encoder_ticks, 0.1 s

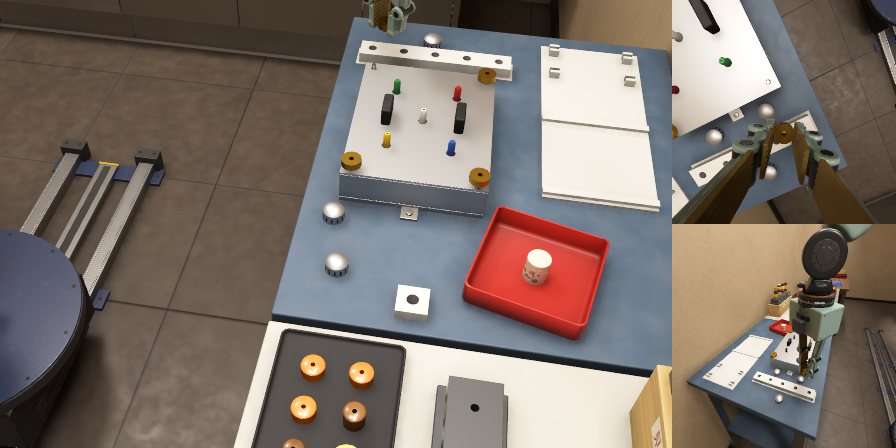R joints -17 51 95 1 34 -39, 826 247 102, 0 1 -100, -83 56 0, 25. Torso joints 227. Camera 916 -806 782, -10 66 -74, 99 17 1
1854,2627,3132,2054,2430,1601,25,227

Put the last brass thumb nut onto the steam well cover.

1860,2621,3141,2044,2428,1379,0,227
